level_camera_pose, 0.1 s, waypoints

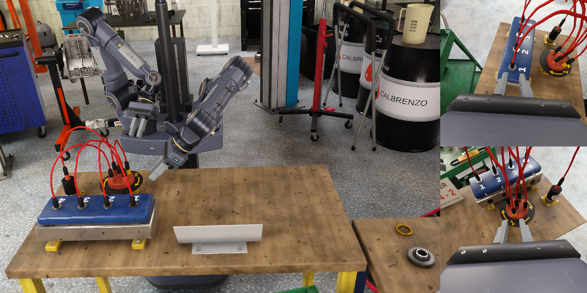R -351 647 1278, -27 70 -66, -92 1 40, 24. L -236 639 986, -71 70 -8, -11 0 99, 24. Base. Camera 865, -2 49 87, 100 5 0
R412662570473570434408501540024 L441660497429570492489500599024 B500500500

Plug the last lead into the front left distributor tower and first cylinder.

R412661570473571435408502540024 L442659497430571492489500599024
